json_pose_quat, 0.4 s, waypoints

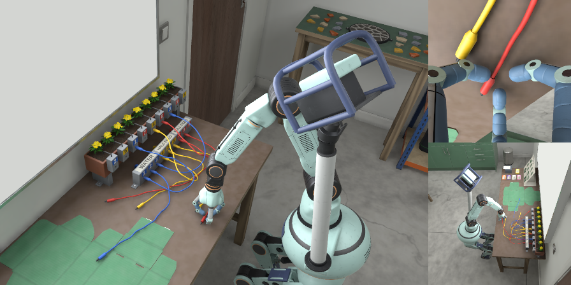R 310 188 6, 0 13 -99, -100 2 0, 27, tips 0 -21 133, 19 11 133, -19 11 132. Base. Camera -55 1090 1228, 29 -70 -65, -89 -44 8
{"arm": {"position": [0.310, 0.188, 0.006], "rotation": [0.047, -0.699, 0.712, 0.048], "gripper": 0.027, "thumb": [0.000, -0.021, 0.133], "index": [0.019, 0.011, 0.133], "middle": [-0.019, 0.011, 0.132]}, "base": [0.000, 0.000, 0.000]}

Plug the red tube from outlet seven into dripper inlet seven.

{"arm": {"position": [0.310, 0.188, 0.002], "rotation": [0.049, -0.700, 0.711, 0.049]}}
